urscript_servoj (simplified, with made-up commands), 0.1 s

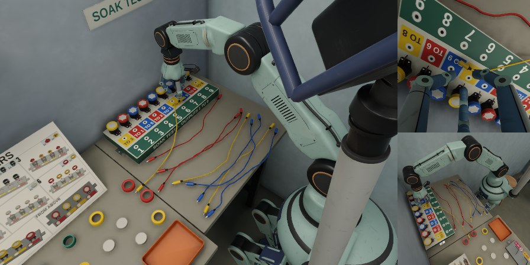R joints 6 39 61 0 68 -96, 608 -74 83, 1 -3 -100, 0 100 -3, 36, tips 0 -25 147, 23 14 147, -23 13 146. Torso joints 169. Base. Camera -1 489 781, 43 -49 -76, -77 -64 -3
servoj([0.1109, 0.6848, 1.0672, -0.0043, 1.1877, -1.6805])
rq_move(190)
set_thumb([0.000, -0.025, 0.147])
set_index([0.023, 0.014, 0.147])
set_middle([-0.023, 0.013, 0.146])
set_torso([0.169])
set_base([0.000, 0.000, 0.0000])

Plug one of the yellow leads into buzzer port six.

servoj([0.1174, 0.6580, 1.1503, -0.0110, 1.1324, -1.6201])
set_index([0.024, 0.014, 0.146])
set_base([0.000, 0.000, -0.0001])
